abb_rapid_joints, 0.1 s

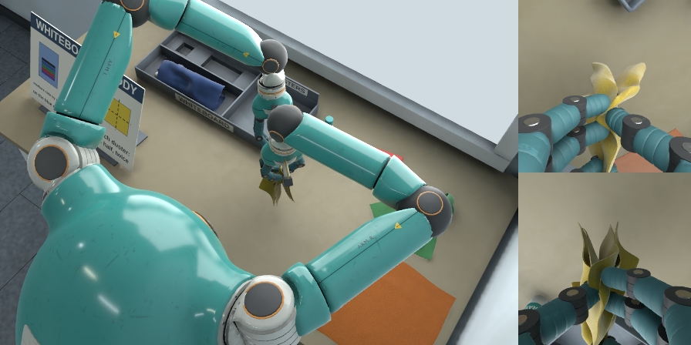R joints 111 50 -71 120 89 -87 -42, 417 -28 173, 14 8 -99, -73 68 -5, 0, tips 0 -10 144, 12 6 144, -12 5 146. L joints 142 47 -119 96 -41 56 8, 473 30 173, -15 -21 -97, 73 -69 4, 0, tips 0 9 144, 12 -4 146, -12 -3 145. Torso joints 408. Base. Camera -176 -375 1264, 44 30 -85, 60 -80 3
T_ROB_R: MoveAbsJ [110.9,50.0,-70.8,120.2,88.7,-86.7,-42.3], vmax, fine, tool0;
T_ROB_R: g_MoveTo 0.0;
T_ROB_R: Set_thumb [0.0,-9.6,144.2];
T_ROB_R: Set_index [11.5,5.5,144.4];
T_ROB_R: Set_middle [-11.5,4.7,145.8];
T_ROB_L: MoveAbsJ [142.0,47.1,-119.4,96.3,-41.0,55.7,7.9], vmax, fine, tool0;
T_ROB_L: g_MoveTo 0.0;
T_ROB_L: Set_thumb [0.0,9.5,144.1];
T_ROB_L: Set_index [11.5,-3.8,146.0];
T_ROB_L: Set_middle [-11.5,-3.3,144.8];
Set_torso [408.3];
Set_base [0.0,0.0,0.0];

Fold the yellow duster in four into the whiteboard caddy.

T_ROB_R: MoveAbsJ [111.8,46.8,-70.8,114.4,88.2,-86.5,-53.0], vmax, fine, tool0;
T_ROB_R: g_MoveTo 0.4;
T_ROB_R: Set_thumb [0.0,12.8,131.5];
T_ROB_R: Set_index [11.5,-9.0,137.2];
T_ROB_R: Set_middle [-11.5,-13.7,135.5];
T_ROB_L: MoveAbsJ [143.9,51.1,-122.7,98.6,-42.5,53.2,13.5], vmax, fine, tool0;
T_ROB_L: Set_thumb [0.0,-12.8,131.4];
T_ROB_L: Set_index [11.5,15.4,135.6];
T_ROB_L: Set_middle [-11.5,12.4,136.4];
